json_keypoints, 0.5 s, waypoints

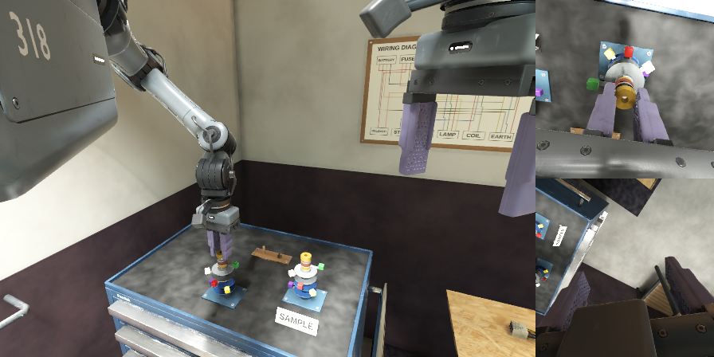R 387 -64 455, 0 0 -100, 0 -100 0, 94. L 215 382 136, 0 1 -100, -72 70 1, 24. Base. Camera 149 -244 542, 28 90 -33, 95 -31 -3
{"right": {"points": [386.6, -64.4, 574.8, 386.6, -7.4, 454.8, 386.5, -121.4, 454.8]}, "left": {"points": [215.6, 380.9, 256.3, 199.4, 396.9, 136.4, 231.2, 366.1, 136.2]}, "base": [0.0, 0.0, 0.000]}

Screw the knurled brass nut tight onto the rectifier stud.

{"left": {"points": [215.2, 381.3, 256.2, 217.1, 391.6, 136.3, 213.3, 371.7, 136.2]}, "base": [0.1, 0.1, 0.000]}
